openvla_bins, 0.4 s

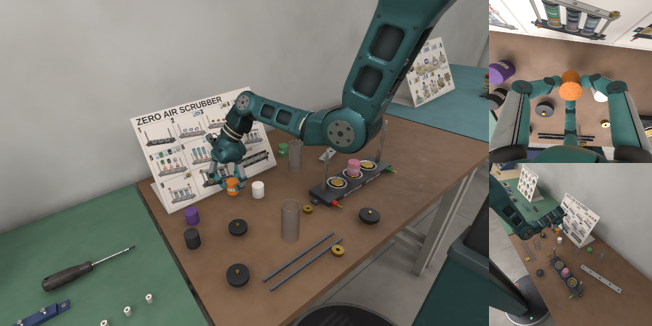R -36 59 787, 7 84 54, 98 -16 11, 33, tips 0 -25 152, 22 13 152, -21 12 152. Base. Camera 1336, -8 -84 -53

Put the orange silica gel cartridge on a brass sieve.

157 85 119 130 147 140 31 128 129 127 127 126 127 129 127 127 128 128 128
